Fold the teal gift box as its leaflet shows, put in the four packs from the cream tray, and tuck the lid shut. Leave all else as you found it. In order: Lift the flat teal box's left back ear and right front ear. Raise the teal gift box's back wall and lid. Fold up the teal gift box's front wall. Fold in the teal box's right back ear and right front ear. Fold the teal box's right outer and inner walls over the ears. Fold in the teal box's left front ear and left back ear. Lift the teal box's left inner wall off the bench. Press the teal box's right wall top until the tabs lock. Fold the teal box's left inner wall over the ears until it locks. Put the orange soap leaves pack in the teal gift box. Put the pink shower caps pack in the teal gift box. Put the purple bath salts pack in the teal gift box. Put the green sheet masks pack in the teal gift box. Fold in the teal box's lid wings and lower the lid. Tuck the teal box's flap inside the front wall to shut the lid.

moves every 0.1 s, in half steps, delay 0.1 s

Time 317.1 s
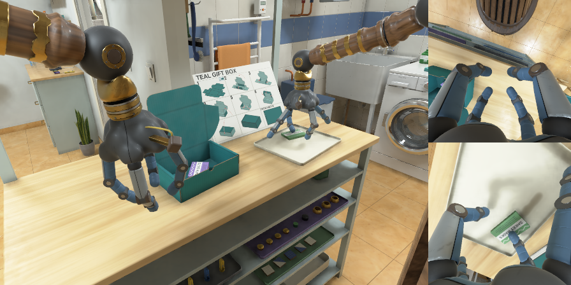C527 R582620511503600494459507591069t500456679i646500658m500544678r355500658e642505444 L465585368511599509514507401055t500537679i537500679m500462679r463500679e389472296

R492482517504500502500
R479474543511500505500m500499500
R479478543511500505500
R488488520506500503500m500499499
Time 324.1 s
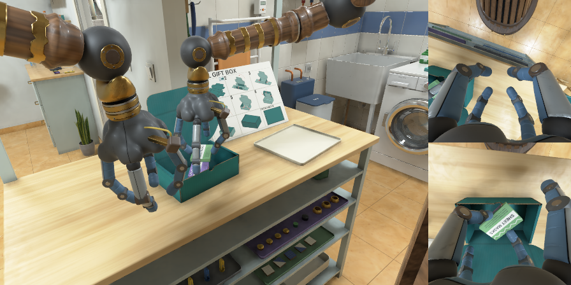C527 R486597437500600500400500509051t500466678i618500676m500537678r383500676e587504457 L464585368511599509514507401055t500537679i537500679m500462679r463500679e389472296

hold
R504500500
R506500501
hold
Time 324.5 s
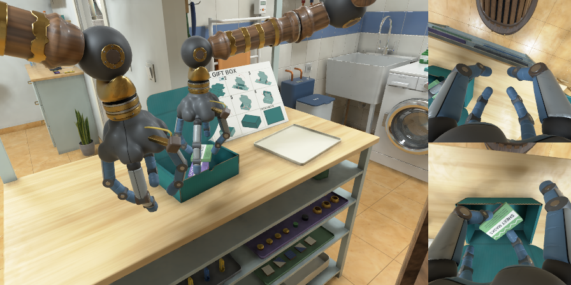C527 R487598438500600500400500509051t500466678i616500677m500537678r384500677e587504457 L465585368511599509514507401055t500537679i537500679m500462679r463500679e389472296

hold
hold
Rt500522489i499500500r503500500
R502498500i486500505r514500505
Rr514500505
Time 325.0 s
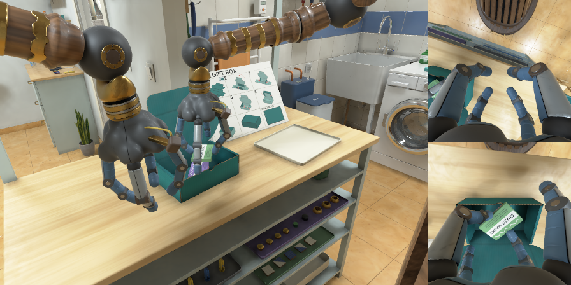C527 R487597438500600500400500509051t500466678i612500678m500537678r389500678e587504457 L465585368511599509514507401055t500537679i537500679m500462679r463500679e389472296

Ri486500505r514500505
Ri486500504r514500504
Ri486500504r514500503
Ri485500503r514500503
